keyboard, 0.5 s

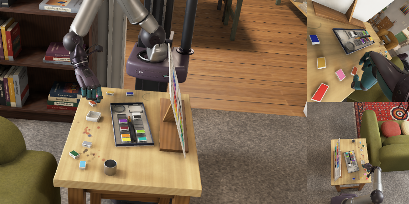R -172 797 1288, 0 100 -1, 63 -1 -77, 22, tips 17 21 107, 17 72 107, 7 43 75, -10 41 66, -21 39 60. Base. Camera 818, 4 52 85, 100 -9 0

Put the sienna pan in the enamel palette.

> d2 f6 x1
